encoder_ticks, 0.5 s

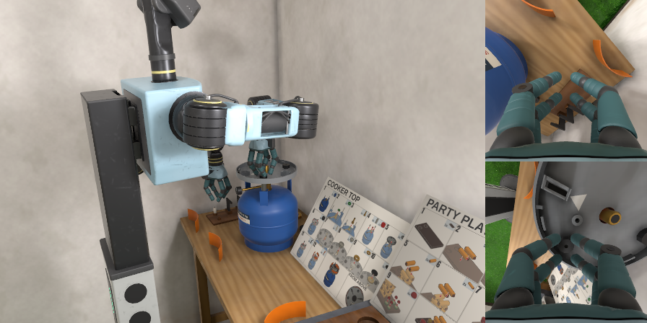R joints 82 -6 -92 81 -98 88 -112, 385 124 1004, 1 0 -100, 94 33 1, 13, tips 19 -15 131, 19 14 131, -19 15 131, -19 -15 131. L joints -25 29 12 121 31 -98 -50, 302 360 846, 0 0 -100, -57 82 0, 12, tips 18 14 131, 19 -14 131, -19 -14 131, -19 14 131. Torso joints 789. Base. Camera -208 -1041 1466, 39 87 -31, 90 -42 -5
2984,1981,1006,2968,934,3048,768,13,19,-15,131,19,14,131,-19,15,131,-19,-15,131,1769,2375,2183,3425,2404,931,1478,12,18,14,131,19,-14,131,-19,-14,131,-19,14,131,789,0,0,2048

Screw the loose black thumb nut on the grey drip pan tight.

2994,1979,976,2963,950,3017,190,14,19,-15,131,19,15,131,-19,16,131,-19,-15,131,1768,2375,2183,3425,2404,931,1478,12,18,14,131,19,-14,131,-19,-14,131,-19,14,131,789,0,0,2048
